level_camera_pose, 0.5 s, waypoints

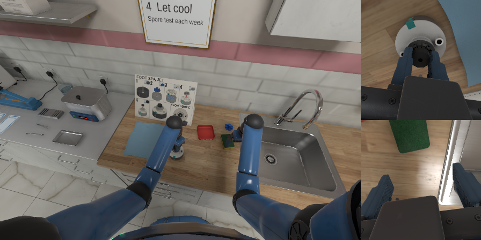R 313 726 405, -1 100 8, 100 1 4, 94. L -26 754 402, 0 100 0, -70 0 72, 27. Base. Camera 840, 0 78 62, 100 0 0
R578682351499600508600501504094 L493688350500600500430500572027 B500500500

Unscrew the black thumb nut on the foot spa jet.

R578681351 L493688350500600500452500588042
